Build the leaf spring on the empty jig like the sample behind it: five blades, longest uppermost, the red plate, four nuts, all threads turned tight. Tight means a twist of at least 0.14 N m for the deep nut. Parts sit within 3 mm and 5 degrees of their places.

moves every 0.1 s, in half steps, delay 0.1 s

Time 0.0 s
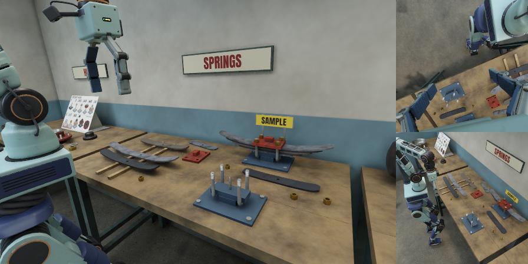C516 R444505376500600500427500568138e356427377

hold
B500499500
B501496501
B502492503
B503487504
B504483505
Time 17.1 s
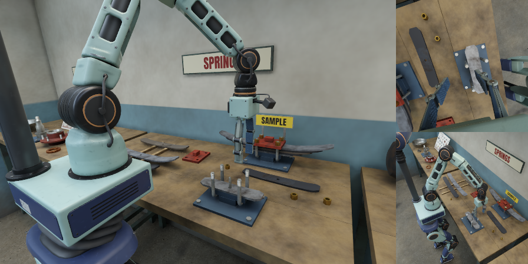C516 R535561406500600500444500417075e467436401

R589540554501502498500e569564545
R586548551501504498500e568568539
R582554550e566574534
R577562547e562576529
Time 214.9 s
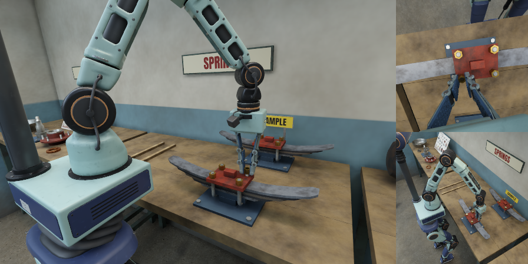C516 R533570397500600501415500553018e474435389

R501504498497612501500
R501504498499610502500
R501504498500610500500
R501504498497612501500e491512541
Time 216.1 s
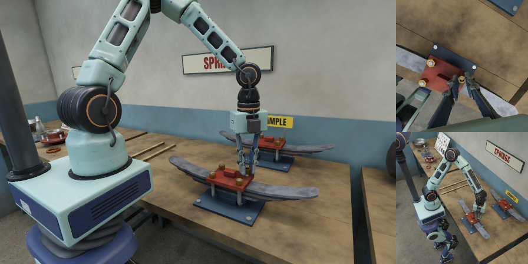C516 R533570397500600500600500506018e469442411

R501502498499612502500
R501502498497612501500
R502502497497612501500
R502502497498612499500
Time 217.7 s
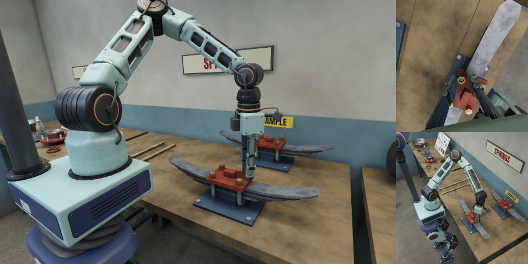C516 R533571397500600501509501400031e466453428

R502498501500394500500
R499498502500390500500
R499498502500388500500
R500500500500392500500e506478464
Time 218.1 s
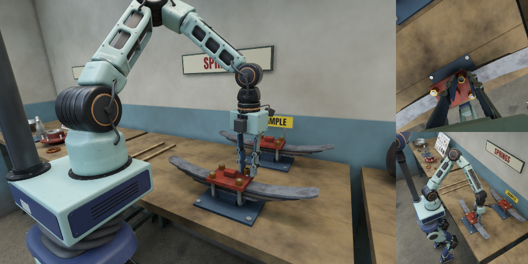C516 R533571397500600500575500434031e467447420

R500500500502392501500
R500500500502390501500
R500498500500392500500
R500498500500390500500
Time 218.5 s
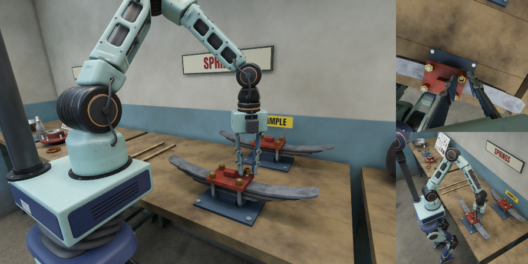C516 R533571397500600500599500511031e469442411

R499498502502390501500
R500498500502390501500
R500500500500390500500
R500500500500392500500
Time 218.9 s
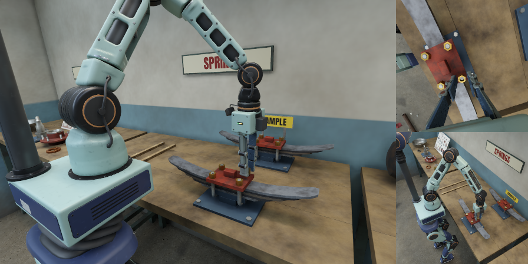C516 R533570397500600500557500582031e471438402

R500498500502390501500
R498498499502392501500
R500500500500392500500
R499500502500388500500
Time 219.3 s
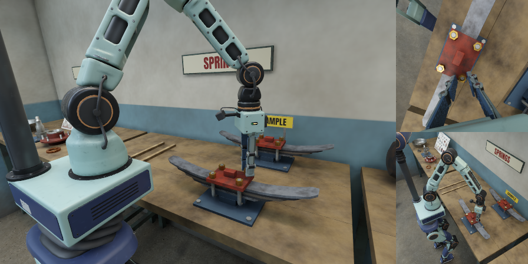C516 R533570397500600500489500599031e473436395

R500500500502390501500
R500498500502390501500
R500498500502390501500e504496479
R500498500500390500500
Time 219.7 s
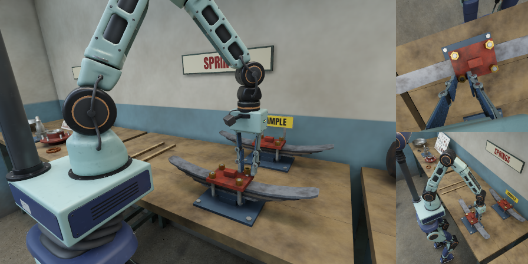C516 R533570397500600500413500549031e474435388

R500500500500390500500
R498500499502392501500
R500500500502390501500
R499500502503390499500
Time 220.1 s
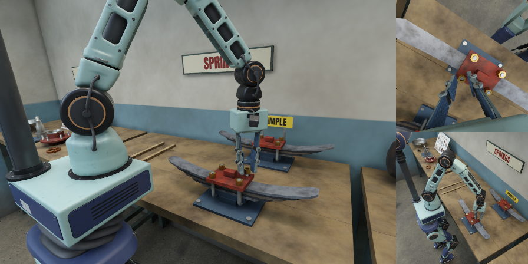C516 R533569397500600500405500468031e475435383

R499500502503390499500
R500498500500390500500
R500498500500390500500
R500500500502398501500
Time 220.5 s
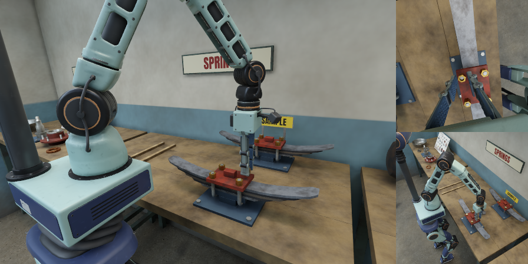C516 R533569397500600500460500408031e477435378

R498500499502436501500
R500500500501478498500
hold
hold
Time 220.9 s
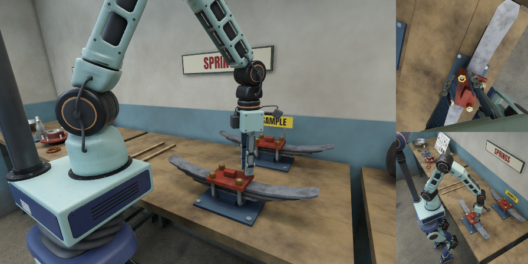C516 R533569397500600500509500400031e478435374

R501500498500502500470
hold
hold
hold
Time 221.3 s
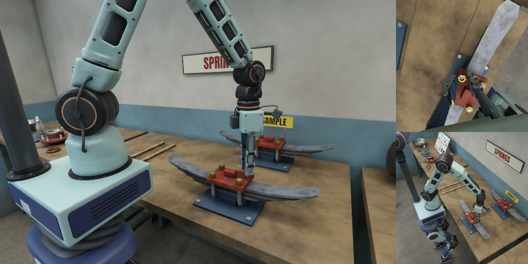C516 R533569397500600500508500400024e478435374

hold
hold
R500500500500508500500
R500500500499546502500
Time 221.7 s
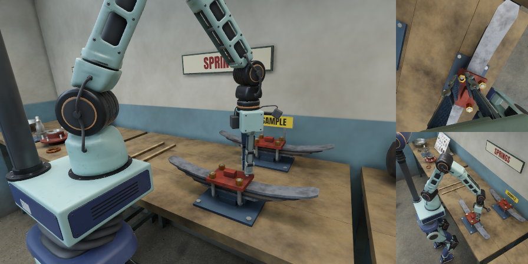C516 R533569397500600500508500400018e478435374

R500500500499588502500
R500500500500606500500
R500500500498608499500
R500500500497608501500
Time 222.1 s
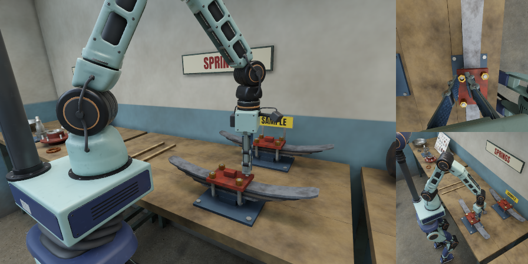C516 R533569397500600501454501411018e477435377

R500500500499610502500
R500500500499610502500
R500500500497610501500
R498500499497610501500e492502535
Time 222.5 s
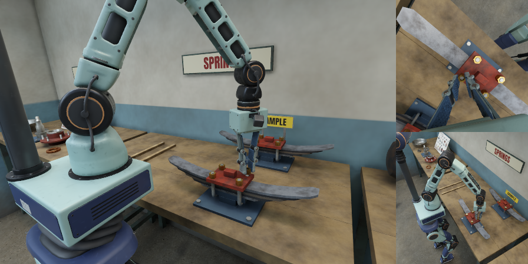C516 R533569397500600501407500464018e475435383

R498500499499610502500
R498500499499610502500
R498500499497610501500
R498500499499608502500
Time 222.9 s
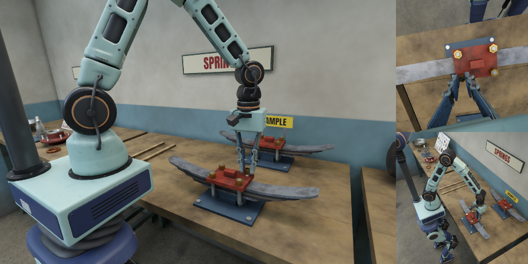C516 R533569397501600501417500555018e473435389

R498500499499610502500
R497500501499610502500
R497500501499610502500
R497500501499610502500
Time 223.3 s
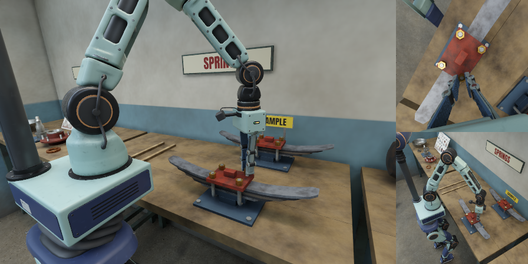C516 R533569397500600500485500599018e472436395

R497500501499610502500
R497500501499610502500
R497500501499610502500e490514543
R497500501497608501500
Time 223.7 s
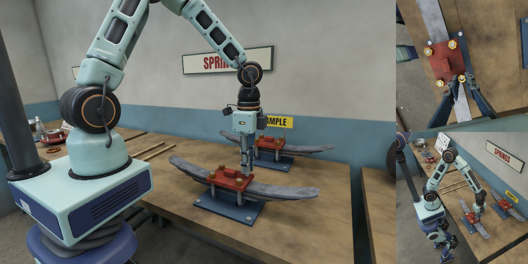C516 R533569397500600500563500577018e470438402

R497500501497610501500
R497500501499610502500
R499500502500612500500
R499500502500610500500
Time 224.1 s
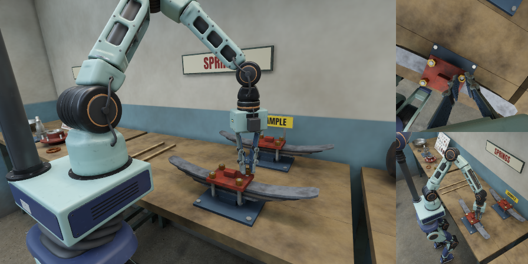C516 R533570397500600500600500505018e468442411

R499500502499608502500
R499500502499610502500
R499500502498608499500
R499500502498612499500
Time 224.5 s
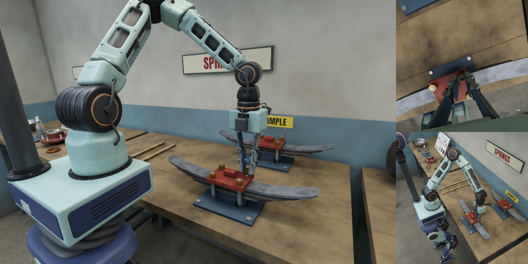C516 R533570397500600500571500430018e467447420

R499500502500602500500
R499500502500562500500
hold
hold
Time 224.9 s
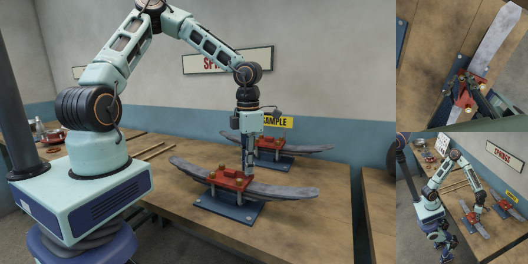C516 R533570397500600500510500400018e465452428

R500500500500500500500
hold
R500500500499500502512
hold
R500500500500498500500
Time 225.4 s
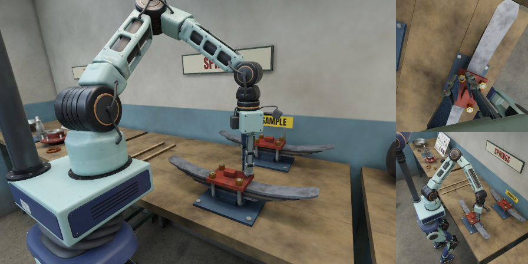C516 R533570397500600500508500400020e465453428

Re498504503
R500500500500492500500
R500500500500454500500
R500500500500412500500
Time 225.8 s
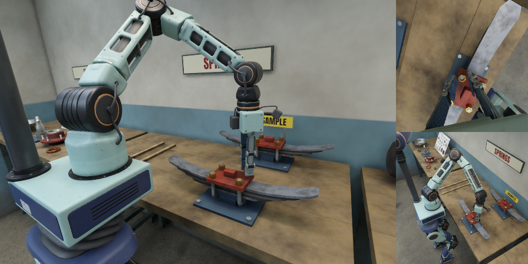C516 R533570398500600500516500401031e465453429

R499500497500394500500
R500500500500390500500
R500500500502390501500
R500498500502390501500
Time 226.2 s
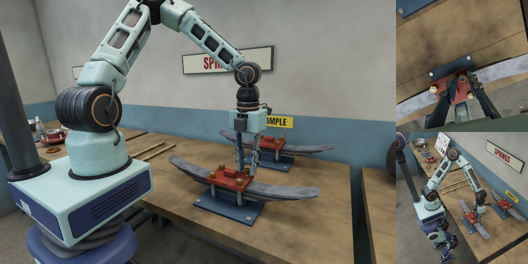C516 R533570397500600500581500442031e466447420

R500498500500390500500
R500500500500390500500
R500500500500392500500
R500500500502390501500
